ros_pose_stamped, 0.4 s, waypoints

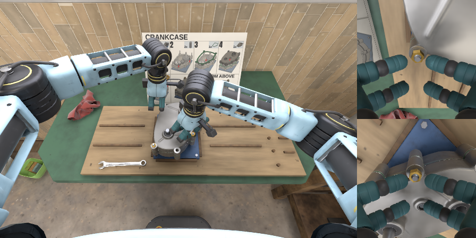R 418 -35 110, 6 5 -100, -64 77 0, 16, tips 19 -16 109, 19 16 109, -19 16 108, -19 -16 108. L 540 80 111, 1 8 -100, -100 2 -1, 18, tips 19 17 109, 19 -17 109, -19 -17 109, -19 17 109. Base. Head 0 55. Camera 127 0 605, 57 0 -82, 0 -100 0
right_pose: {position: {x: 0.4184, y: -0.0353, z: 0.1098}, orientation: {x: -0.339, y: 0.940, z: 0.012, w: 0.038}}
right_gripper: {position: 0.0165}
right_thumb: {thumb_x: 0.0185, thumb_y: -0.0163, thumb_z: 0.1089}
right_index: {index_x: 0.0186, index_y: 0.0163, index_z: 0.1088}
right_middle: {middle_x: -0.0186, middle_y: 0.0162, middle_z: 0.1085}
right_ring: {ring_x: -0.0186, ring_y: -0.0160, ring_z: 0.1085}
left_pose: {position: {x: 0.5403, y: 0.0803, z: 0.1108}, orientation: {x: -0.701, y: 0.712, z: 0.027, w: 0.031}}
left_gripper: {position: 0.0180}
left_thumb: {thumb_x: 0.0186, thumb_y: 0.0170, thumb_z: 0.1093}
left_index: {index_x: 0.0186, index_y: -0.0171, index_z: 0.1090}
left_middle: {middle_x: -0.0186, middle_y: -0.0168, middle_z: 0.1089}
left_ring: {ring_x: -0.0186, ring_y: 0.0165, ring_z: 0.1085}
base: {forward: 0.0000, left: 0.0000, turn_left: 0.000}
head: {pan: 0.000, tilt: 0.961}

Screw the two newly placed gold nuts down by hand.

right_pose: {position: {x: 0.4005, y: -0.0288, z: 0.1100}, orientation: {x: -0.760, y: 0.648, z: 0.030, w: 0.026}}
right_gripper: {position: 0.0163}
right_thumb: {thumb_x: 0.0185, thumb_y: -0.0165, thumb_z: 0.1089}
right_index: {index_x: 0.0186, index_y: 0.0161, index_z: 0.1091}
right_middle: {middle_x: -0.0186, middle_y: 0.0156, middle_z: 0.1083}
right_ring: {ring_x: -0.0186, ring_y: -0.0156, ring_z: 0.1083}
left_pose: {position: {x: 0.5229, y: 0.0711, z: 0.1113}, orientation: {x: -0.963, y: 0.268, z: 0.036, w: 0.010}}
left_gripper: {position: 0.0175}
left_thumb: {thumb_x: 0.0186, thumb_y: 0.0174, thumb_z: 0.1092}
left_index: {index_x: 0.0186, index_y: -0.0170, index_z: 0.1091}
left_middle: {middle_x: -0.0186, middle_y: -0.0170, middle_z: 0.1091}
left_ring: {ring_x: -0.0186, ring_y: 0.0161, ring_z: 0.1082}
base: {forward: 0.0001, left: 0.0003, turn_left: 0.000}
head: {pan: 0.002, tilt: 0.961}
